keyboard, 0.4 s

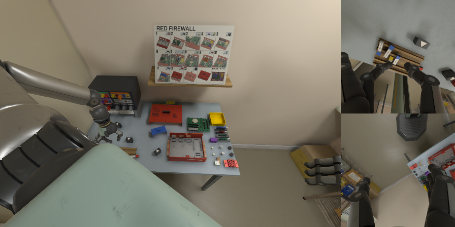R 410 327 45, 0 100 0, -83 0 56, 126, tips 0 -75 145, 23 74 147, 0 74 147, -23 74 147. L -341 678 362, -1 99 -11, 96 3 27, 25, tips 0 23 145, 23 -103 129, 0 -21 146, -23 -103 129. Base. Camera 1656, 0 76 64, 100 0 0

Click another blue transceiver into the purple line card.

L> d11 f32 s24 e18 j1 x1
